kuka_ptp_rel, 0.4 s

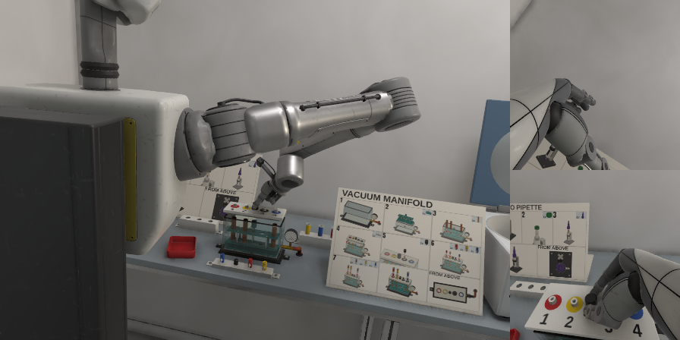R joints 82 84 -104 124 -155 29 -51, 555 -260 975, 15 56 -81, 96 -26 0, 6, tips 16 34 134, 17 64 136, 7 49 68, -11 47 60. L joints 24 36 -31 135 -12 -49 117, 599 99 1222, 54 -83 -16, -81 -45 -38, 104, tips 9 10 133, 25 -112 135, 7 -113 135, -11 -113 131. Torso joints 774. Base. Camera -620 -364 1416, 96 10 -27, 12 -99 7

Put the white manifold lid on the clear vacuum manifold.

R: PTP_REL {A1 -4.80, A2 -0.43, A3 4.20, A4 -0.11, A5 -1.53, A6 1.36, A7 -0.10}
R: GRIP(0.0)
L: PTP_REL {A1 -0.10, A2 -0.01, A3 0.02, A4 -0.03, A5 -0.05, A6 0.11, A7 0.01}
